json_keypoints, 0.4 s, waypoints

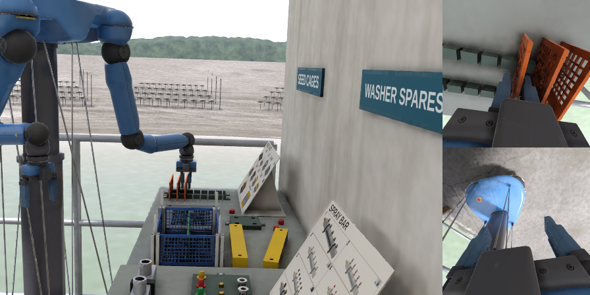R 165 -215 995, 0 0 -100, 0 -100 0, 94. L 146 608 878, 0 0 -100, -82 -57 0, 22. Base. Camera 1493 -1158 1459, -54 83 -17, 83 55 4
{"right": {"points": [164.8, -215.4, 1114.9, 164.8, -158.5, 994.9, 164.8, -272.5, 994.9]}, "left": {"points": [146.1, 608.3, 998.1, 129.1, 596.5, 878.1, 163.4, 620.2, 878.2]}, "base": [0.0, 0.0, 0.000]}

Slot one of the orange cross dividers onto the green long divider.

{"right": {"points": [165.5, -214.8, 1114.9, 165.5, -157.8, 994.9, 165.5, -271.8, 994.9]}, "left": {"points": [145.9, 608.3, 996.1, 138.1, 602.7, 876.1, 154.5, 614.1, 876.2]}, "base": [-0.1, -0.1, 0.000]}
